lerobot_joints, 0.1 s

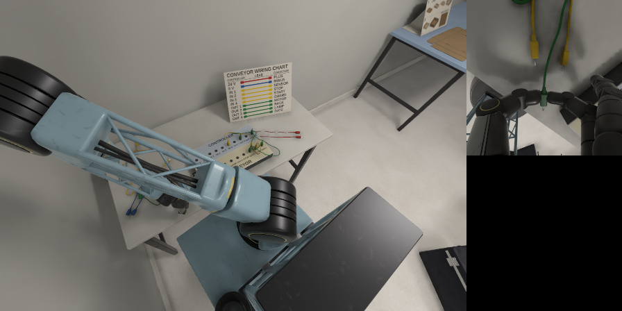R joints -44 52 -11 142 26 -16 58, 404 133 30, 17 -21 -96, 67 -69 27, 6, tips 0 -16 157, 30 94 176, 0 13 158, -30 95 176. Torso joints 632. Base. Head -37 58. Camera -4 162 969, 43 -32 -85, -60 -80 0
{"j1.pos": -44.2, "j2.pos": 51.6, "j3.pos": -11.3, "j4.pos": 142.4, "j5.pos": 25.7, "j6.pos": -15.8, "j7.pos": 58.2, "grip.pos": 4, "thumb_x.pos": 0.0, "thumb_y.pos": -16.5, "thumb_z.pos": 156.9, "index_x.pos": 30.3, "index_y.pos": 94.4, "index_z.pos": 176.3, "middle_x.pos": 0.0, "middle_y.pos": 13.2, "middle_z.pos": 158.2, "ring_x.pos": -30.3, "ring_y.pos": 94.5, "ring_z.pos": 175.8, "t1.pos": 632.3, "forward.pos": 0.0, "left.pos": 0.0, "turn_left.pos": 0.0, "pan.pos": -37.0, "tilt.pos": 57.8}

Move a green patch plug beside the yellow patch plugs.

{"j1.pos": -48.4, "j2.pos": 52.0, "j3.pos": -13.4, "j4.pos": 141.1, "j5.pos": 33.9, "j6.pos": -8.9, "j7.pos": 62.4, "grip.pos": 0, "thumb_x.pos": 0.0, "thumb_y.pos": -4.1, "thumb_z.pos": 149.8, "index_x.pos": 30.3, "index_y.pos": 94.7, "index_z.pos": 176.3, "middle_x.pos": 0.0, "middle_y.pos": -7.5, "middle_z.pos": 146.1, "ring_x.pos": -30.3, "ring_y.pos": 95.5, "ring_z.pos": 175.6, "t1.pos": 632.2, "forward.pos": 0.0, "left.pos": 0.0, "turn_left.pos": 0.0, "pan.pos": -37.0, "tilt.pos": 57.8}
